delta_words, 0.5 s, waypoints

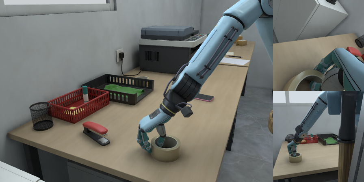R 39 458 681, -1 100 0, -99 -1 -13, 16, tips 15 24 124, 21 52 125, 4 57 125, -12 51 122, -28 52 109. Camera 483, -1 35 94, 100 2 0

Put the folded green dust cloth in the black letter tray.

R right 0 close 16t504533490i499481490m500485495r500496500l501497500
